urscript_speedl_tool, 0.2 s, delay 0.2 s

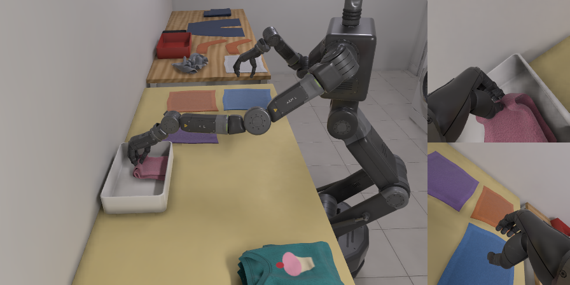R 136 651 1663, -8 100 2, -99 -8 14, 49, tips 15 14 124, 21 79 125, 4 79 125, -13 80 122, -28 82 109. L -315 771 1122, -24 97 -1, 97 24 3, 1, tips 6 -33 124, 21 -47 125, 1 -51 127, -13 -50 123, -27 -48 109. Base. Camera 823, -1 53 85, 100 3 0

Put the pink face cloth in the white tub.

speedl(in_tool([0.000, 0.000, 0.000, 0.00, 0.00, 0.00]), a=5) # right
rq_move(124) # right
set_thumb([0.000, 0.000, 0.000]) # right
set_index([0.000, 0.000, 0.000]) # right
set_middle([0.000, 0.000, 0.000]) # right
set_ring([0.000, 0.000, 0.000]) # right
set_little([0.000, 0.000, 0.000]) # right
speedl(in_tool([-0.002, -0.001, 0.006, -0.02, 0.00, 0.00]), a=5) # left
rq_move(254) # left
set_thumb([0.000, 0.000, 0.000]) # left
set_index([0.000, 0.000, 0.000]) # left
set_middle([0.000, 0.000, 0.000]) # left
set_ring([0.000, 0.000, 0.000]) # left
set_little([0.000, 0.000, 0.000]) # left
set_base([0.000, 0.000, 0.00])
